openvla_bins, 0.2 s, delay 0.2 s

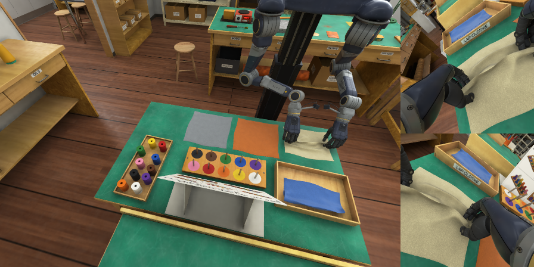R 518 26 1044, 11 65 76, -22 76 -62, 23, tips 15 29 124, 21 66 126, 4 68 126, -13 67 122, -28 68 109. L 700 49 1026, -11 61 79, 22 -76 61, 24, tips 15 -29 124, 21 -66 125, 4 -69 125, -13 -66 122, -28 -68 109. Base. Camera 836, 0 -64 -77

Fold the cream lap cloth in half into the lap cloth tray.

128 129 128 128 128 129 45 128 126 129 128 128 128 128 129 128 128 127 128 128 127 128 128 129 127 128 128 128 37 128 126 128 128 130 128 128 130 128 128 130 128 128 130 128 128 128 128
